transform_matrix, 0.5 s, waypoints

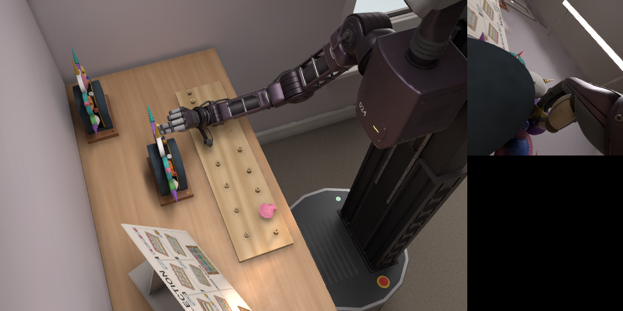R 567 -277 165, 100 0 3, -2 50 86, 15, tips 14 19 105, 20 47 105, 6 46 106, -8 36 48, -19 35 43. Base. Camera 640 503 1215, -19 -51 -84, -94 34 0
matrix: 0.011 -0.024 1.000 0.567 0.863 0.505 0.002 -0.277 -0.505 0.863 0.026 0.165; gripper: 0.015; thumb: 0.014 0.019 0.105; index: 0.020 0.047 0.105; middle: 0.006 0.046 0.106; ring: -0.008 0.036 0.048; little: -0.019 0.035 0.043
base: 0.000 0.000 0.000

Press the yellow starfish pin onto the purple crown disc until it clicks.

matrix: 0.013 -0.028 1.000 0.570 0.863 0.505 0.003 -0.277 -0.505 0.863 0.031 0.166; gripper: 0.029; thumb: 0.013 0.019 0.105; index: 0.020 0.060 0.105; middle: 0.006 0.062 0.105; ring: -0.008 0.034 0.052; little: -0.018 0.033 0.048
